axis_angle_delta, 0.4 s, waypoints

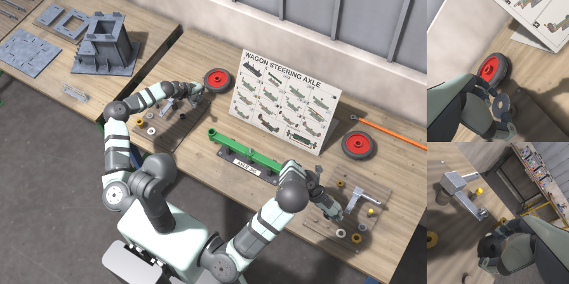R 451 -375 82, 1 1 -100, -5 -100 -1, 38, tips 13 13 105, 20 63 106, 5 64 106, -9 35 49. L 650 333 45, 2 -1 -100, -100 2 -2, 21, tips 14 -16 90, 14 -63 91, 5 -37 56, -8 -35 50. Base. Camera -228 -553 1743, 37 36 -86, 55 -83 -11

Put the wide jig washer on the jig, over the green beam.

right position: 0.5 2.2 1.9; rotation: 0.03 0.01 1.00 17.7; gripper: 2.3; thumb: 0.0 0.6 0.0; index: 0.0 -0.3 0.0; middle: 0.0 -0.3 -0.1; ring: 0.0 0.0 0.0
left position: -1.7 -4.6 1.6; rotation: -0.01 0.01 -1.00 5.5; gripper: 1.8; thumb: 0.0 -0.2 -0.1; index: 0.0 0.3 -0.1; middle: 0.0 0.0 0.0; ring: 0.0 0.0 0.0
base: 0.0 0.0 0.0
